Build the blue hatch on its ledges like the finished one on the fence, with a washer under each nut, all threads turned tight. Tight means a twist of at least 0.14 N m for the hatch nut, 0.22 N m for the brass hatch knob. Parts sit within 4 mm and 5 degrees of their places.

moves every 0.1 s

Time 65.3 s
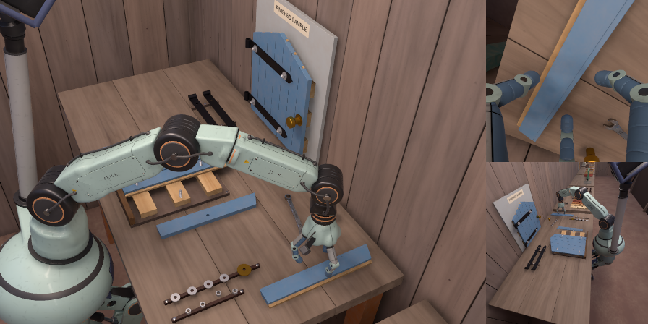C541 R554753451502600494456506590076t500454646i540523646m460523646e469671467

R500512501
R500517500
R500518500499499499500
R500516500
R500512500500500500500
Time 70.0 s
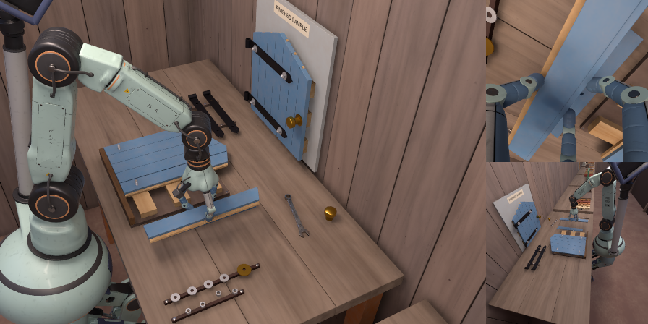C541 R477740484502600494456507590055t500460647i527519646m473519646e405627485

B500527500
B500530500
B500533500
B500535500
B499536500
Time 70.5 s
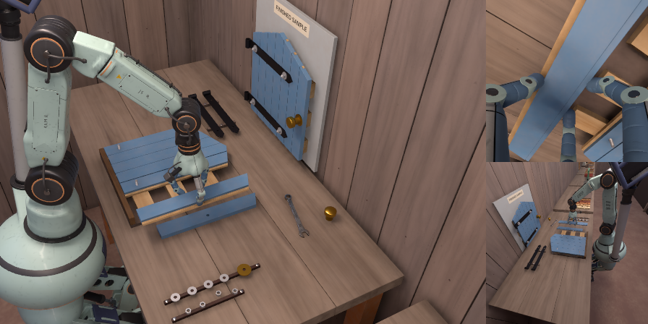C541 R469740500502600494456507590055t500460647i527519646m473519646e397627500

B499535500
B500535500
B500533500
B500531500
B500528500
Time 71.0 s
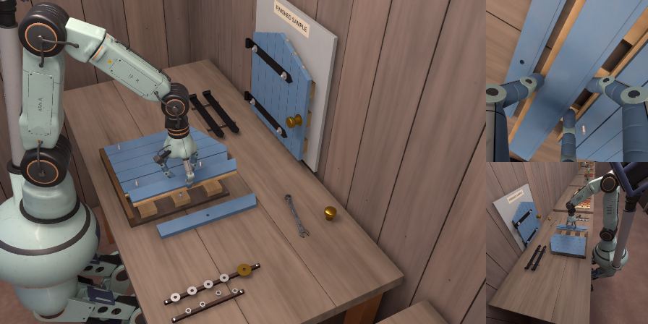C541 R461740517502600493456507590055t500460647i527519646m473519646e389627517

B500524500
B500519500
B500514500
B500509500
hold
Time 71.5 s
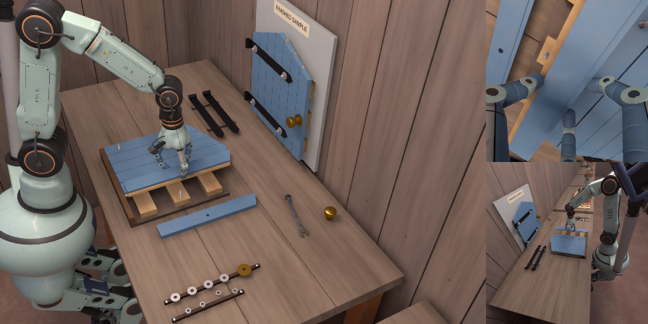C541 R456740526503600493456507590055t500460647i527519646m473519646e384627526

hold
hold
R500505499
R500509500
R500511499
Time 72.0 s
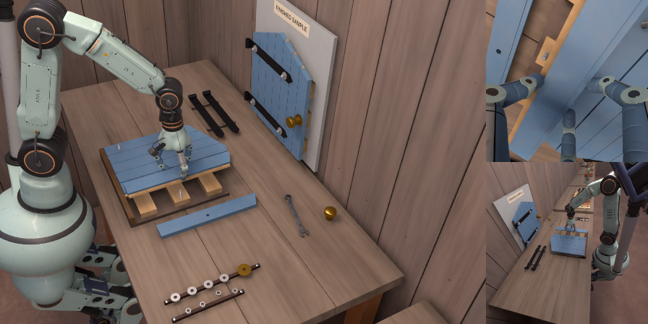C541 R456742525502600494456507590055t500460647i527519646m473519646e386628526

R500511498
R500507499
hold
hold
hold
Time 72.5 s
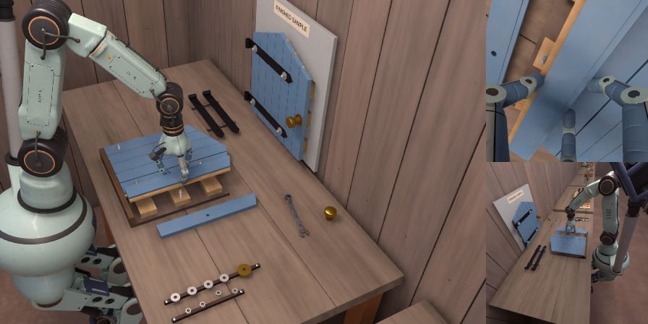C541 R457745525502600494456507590055t500460647i527519646m473519646e388628526

R500501499502500501500
R501504499503500502500
R501507499504500503500
R501510499505500503500
R501511499
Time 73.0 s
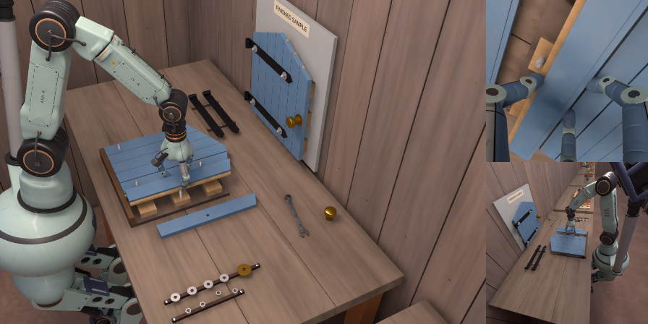C541 R457749525498600500456499590055t500460647i527519646m473519646e392629526

R501511500501500501500
R500510500501500500500
R500509500i497495498
R499505500500500500500t500507499i500496499m500496499
Rt500501500i506500501m494500501
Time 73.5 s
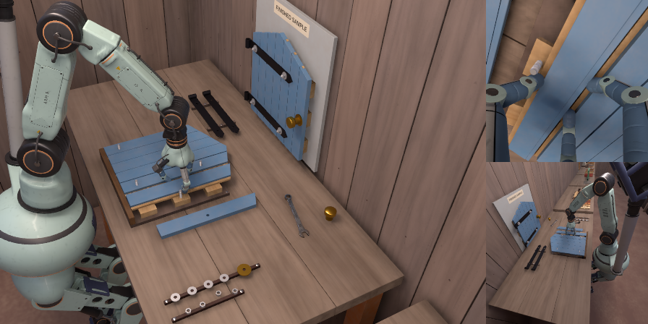C541 R457754525498600501456498590056t500460647i528519646m472519646e396630526

R500500500t500497500i510502501m490502501
Rt500496500i510503501m489503501
Ri509502501m490502501
Ri504501500m492502500
Ri501501500
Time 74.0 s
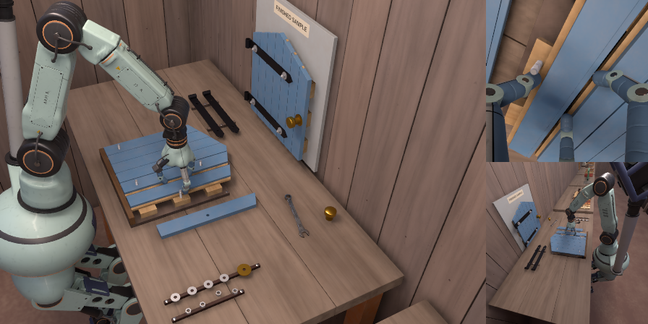C541 R457753525498600501456498590073t500456647i539521647m461522647e396630526

R500500500m496502500
R500499500501500501500
R500499500503500501500
R501498499506500502500m500501500
R501497499508500503500m501501500
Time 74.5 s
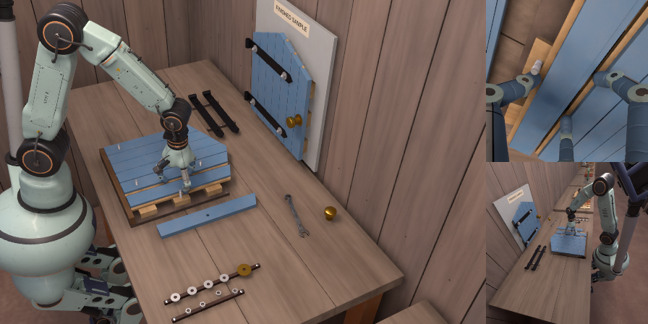C541 R457753525495600508456491590074t500456647i538522647m459523646e397631525

R499497501507500503500m502500500
R498498503505500502500m503499500
R497499506
R495500509t500501500
R495500509
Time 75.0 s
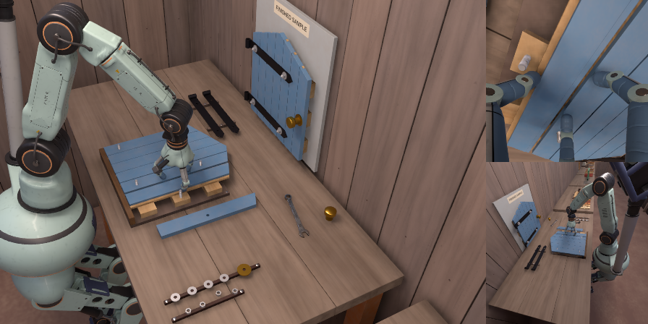C541 R455752528493599514457485589073t500455647i538522647m461522647e397631525

R496500507
R498500505
R499500502
Rt500503499
Rt500504499
R500500500
R501497497t500505500
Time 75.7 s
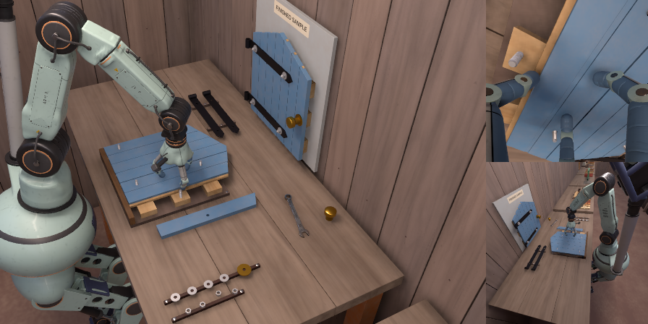C541 R455752529493599514457485589074t500454647i538522647m461522647e396630525

R502491494
R502481495
R503473496t500497500i502501500m499501500
R511474488498500499500t500496500
R521481478495500498500t500496500
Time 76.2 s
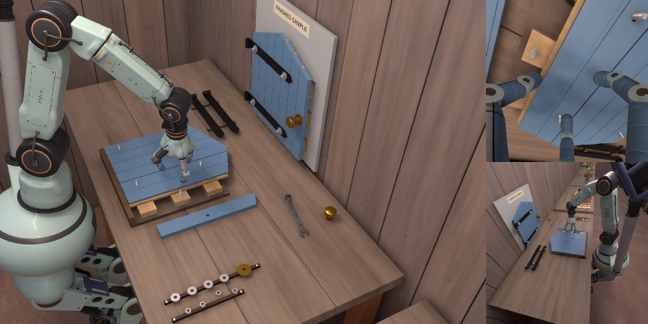C541 R457741525494599513457486589073t500456646i539523647m461522647e391629525

R529493470493500497500
R533504465492500496500
R534510464491500496500
R532513466491500496500
R525520474493500497500
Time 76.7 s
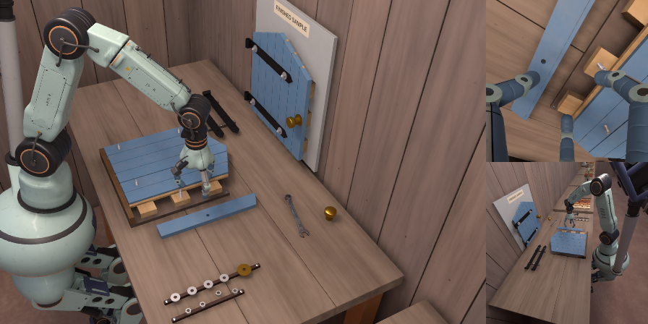C541 R475743507500600498456501590075t500454646i540523647m461523647e403633522

R517527483496500497500
R508524492
R502515498499500499500
R500507500
hold
